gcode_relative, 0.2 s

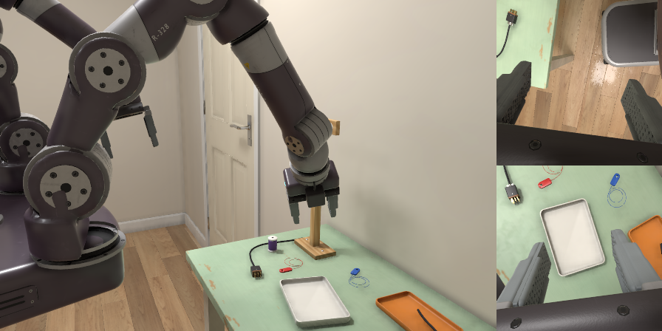R 497 -251 1021, 46 32 -83, 77 -61 19, 64. L 266 105 1131, 10 -31 -94, -95 24 -18, 94. Base. Camera -70 -764 1314, 59 76 -25, 79 -62 -1

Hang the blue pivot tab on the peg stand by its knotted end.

T1 G91 G1 X39.0 Y6.9 Z-25.0 A3.8 B-0.6 C-6.7 S64.1
T2 G91 G1 X0.4 Y0.0 Z-0.1
